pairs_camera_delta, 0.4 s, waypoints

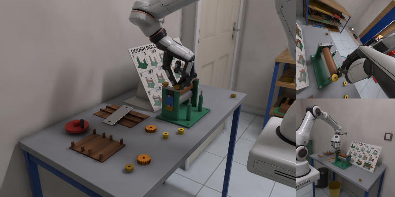R 114 -58 1016, -1 92 38, 100 -1 4, 1, tips 35 59 173, 33 77 176, 9 85 178, -14 60 79, -31 60 72. Base. Camera 496, 1 -93 -38

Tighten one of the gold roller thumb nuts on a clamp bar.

position x=-1 y=+1 z=-4 rotation rx=-0.3 ry=+0.4 rz=+0.3 grip=+7 thumb thumb_x=+0 thumb_y=-3 thumb_z=+0 index index_x=+0 index_y=+3 index_z=+0 middle middle_x=+0 middle_y=+4 middle_z=+0 ring ring_x=+0 ring_y=+0 ring_z=+0 little little_x=+1 little_y=+0 little_z=+0 | base forward=+0 left=+0 turn_left=+0.0
